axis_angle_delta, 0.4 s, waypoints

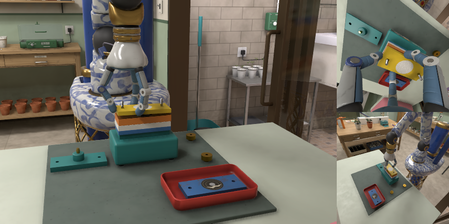R 454 -19 137, 2 -1 -100, 2 100 -1, 56, tips 0 -34 146, 32 18 146, -33 18 146. Base. Camera 1204 -159 365, -91 29 -30, 30 95 1

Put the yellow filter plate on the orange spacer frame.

position: 0.0 0.0 -0.7; rotation: 0.75 0.66 -0.02 1.6; gripper: 4.7; thumb: 0.0 0.1 -0.1; index: -0.2 -0.1 -0.1; middle: 0.2 -0.1 0.0
base: 0.0 0.0 0.0
